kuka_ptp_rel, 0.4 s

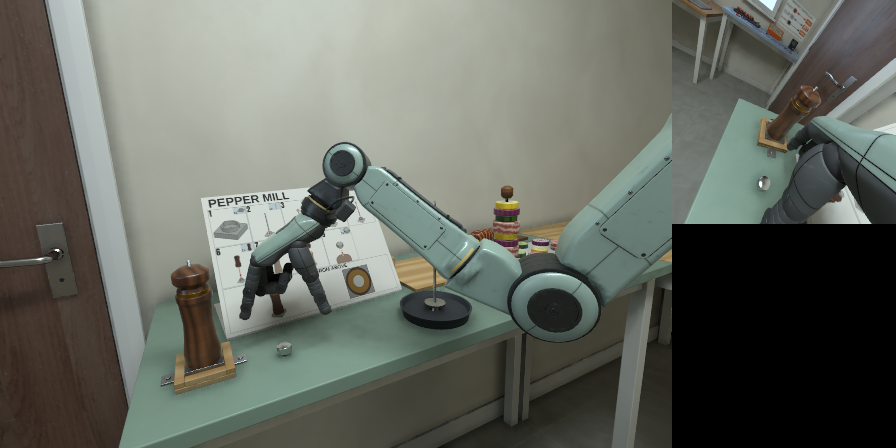R joints 2 29 100 15 -95 -20, 702 50 85, 0 0 -100, 91 41 0, 82, tips 20 -13 148, 20 124 149, 8 52 89, -13 48 80. Torso joints 588. Base. Camera 404 488 325, 40 -90 -19, -92 -39 -6

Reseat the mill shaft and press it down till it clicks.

PTP_REL {A1 2.82, A2 8.92, A3 -6.06, A4 6.77, A5 -5.64, A6 -7.90}
GRIP(58.9)
SET_thumb({thumb_x 0.1, thumb_y 13.6, thumb_z 0.2})
SET_index({index_x 0.0, index_y -13.7, index_z 0.3})
